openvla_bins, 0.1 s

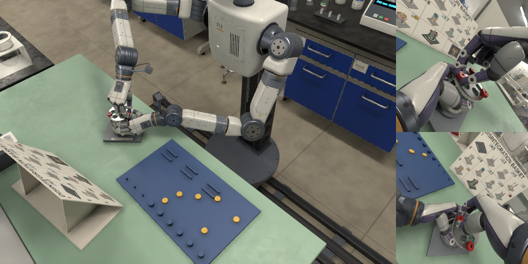R -282 -76 1289, 6 67 74, -37 70 -61, 8, tips 17 35 124, 24 59 126, 4 57 124, -10 43 56, -22 42 51. L -313 -61 1337, -79 -26 55, 57 -63 53, 77, tips 15 -1 125, 21 -93 126, 4 -94 126, -13 -94 122, -27 -89 109. Base. Camera 1008, -6 -67 -74

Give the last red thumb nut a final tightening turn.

128 128 128 128 128 128 31 127 124 128 128 131 128 128 131 128 128 128 128 128 128 128 128 128 128 128 128 128 165 128 128 128 128 128 128 128 128 128 128 128 128 128 128 128 128 128 128
